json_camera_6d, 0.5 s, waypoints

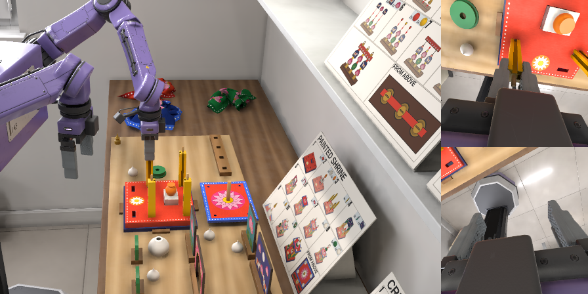R -321 32 1261, -6 87 50, -12 49 -87, 94. L -213 20 1661, -6 86 50, 15 50 -85, 19. Base. Camera 1012, 6 -87 -50
{"right": {"position": [-0.321, 0.032, 1.261], "rotation": [0.991, 0.110, -0.074, -0.119, 0.487, -0.865], "gripper": 0.094}, "left": {"position": [-0.213, 0.020, 1.661], "rotation": [0.987, -0.023, 0.156, 0.147, 0.503, -0.852], "gripper": 0.019}, "base": [0.000, 0.000, 0.000]}

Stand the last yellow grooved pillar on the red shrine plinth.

{"right": {"position": [-0.321, 0.032, 1.261], "rotation": [0.991, 0.110, -0.074, -0.118, 0.487, -0.865], "gripper": 0.094}, "left": {"position": [-0.213, 0.026, 1.665], "rotation": [0.987, -0.023, 0.156, 0.147, 0.502, -0.853], "gripper": 0.000}, "base": [0.000, 0.000, 0.000]}
